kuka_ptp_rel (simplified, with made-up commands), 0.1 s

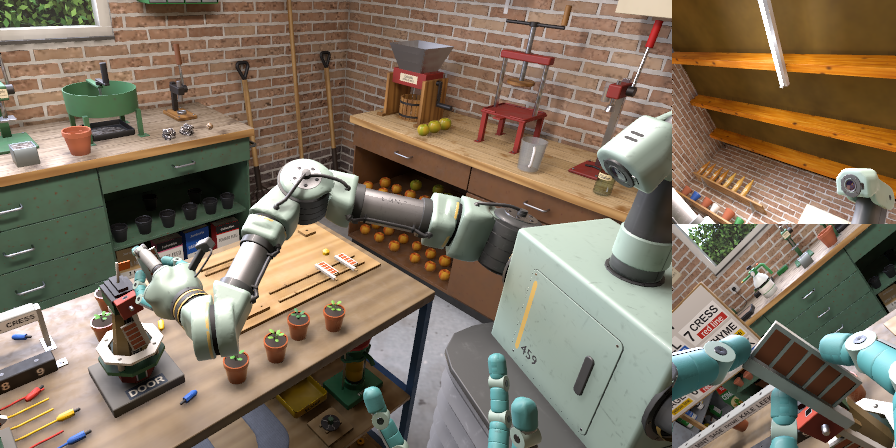R joints 103 27 -123 88 92 -150 -17, 650 -386 328, 43 -90 -6, -33 -9 -94, 41, tips 0 -32 147, 29 17 147, -17 10 147. L joints 15 22 -10 135 -30 34 -88, 340 117 474, 5 -56 83, -6 82 56, 142, tips 0 82 147, 71 -41 147, -71 -41 147. Torso joints 400. Base. Camera 557 379 813, -27 -84 -48, -96 28 5

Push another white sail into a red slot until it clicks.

R: PTP_REL {A1 -0.49, A2 -0.05, A3 0.30, A4 -1.45, A5 -2.48, A6 1.68, A7 -2.10}
R: GRIP(26.0)
